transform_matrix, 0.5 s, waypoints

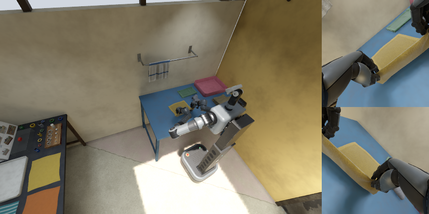R 471 -50 104, 6 -1 -100, 99 11 6, 0, tips 17 43 123, 25 59 124, 6 58 124, -13 54 121. L 470 157 107, 7 -1 -100, -99 10 -7, 1, tips 17 -41 123, 25 -58 124, 6 -59 125, -13 -53 121. Base. Camera -345 946 1469, 56 -35 -75, -48 -87 5
right matrix: -0.106 0.993 0.060 0.471 0.994 0.106 -0.006 -0.050 -0.012 0.059 -0.998 0.104; gripper: 0.000; thumb: 0.017 0.043 0.123; index: 0.025 0.059 0.124; middle: 0.006 0.058 0.124; ring: -0.013 0.054 0.121
left matrix: -0.102 -0.993 0.067 0.470 -0.995 0.102 -0.011 0.157 0.004 -0.068 -0.998 0.107; gripper: 0.001; thumb: 0.017 -0.041 0.123; index: 0.025 -0.058 0.124; middle: 0.006 -0.059 0.125; ring: -0.013 -0.053 0.121
base: 0.000 0.000 0.000

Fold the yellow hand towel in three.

right matrix: -0.105 0.993 0.062 0.519 0.994 0.106 -0.007 -0.050 -0.014 0.061 -0.998 0.148; thumb: 0.023 0.080 0.101; index: 0.023 0.039 0.115; middle: 0.006 0.046 0.119; ring: -0.014 0.054 0.120
left matrix: -0.103 -0.992 0.069 0.518 -0.995 0.102 -0.011 0.157 0.004 -0.070 -0.998 0.151; gripper: 0.000; thumb: 0.023 -0.077 0.102; index: 0.023 -0.038 0.114; middle: 0.006 -0.046 0.119; ring: -0.014 -0.054 0.121
